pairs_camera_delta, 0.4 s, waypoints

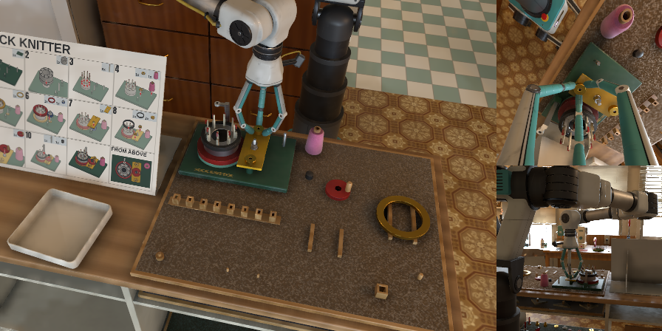R 24 -88 1068, -7 69 72, -10 71 -70, 19, tips 0 -15 199, 15 8 200, -14 7 199. Base. Camera 1583, 4 -69 -72

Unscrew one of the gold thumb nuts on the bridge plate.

position x=+0 y=+0 z=-1 rotation rx=+2.8 ry=-28.5 rz=-29.5 grip=-15 thumb thumb_x=+0 thumb_y=+7 thumb_z=-3 index index_x=-13 index_y=-9 index_z=-6 middle middle_x=+13 middle_y=-3 middle_z=-4 | base forward=+0 left=+0 turn_left=+0.0
